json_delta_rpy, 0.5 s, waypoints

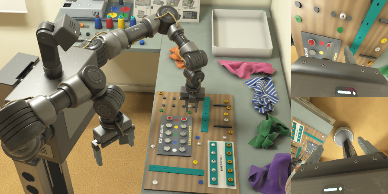R 372 -212 456, 0 0 -100, -50 -86 0, 110. L 447 452 69, -1 -1 -100, 97 24 -1, 32. Base. Camera 790 -994 1452, -28 70 -66, 94 35 -3

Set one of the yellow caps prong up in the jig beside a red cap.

{"right": {"position": {"x": -0.4, "y": -0.2, "z": 0.3}}, "left": {"position": {"x": 154.0, "y": 80.2, "z": -15.4}, "rotation": {"roll": 0.1, "pitch": -0.4, "yaw": 0.0}}, "base": {"forward": 0.1, "left": 0.0, "turn_left": 0.0}}
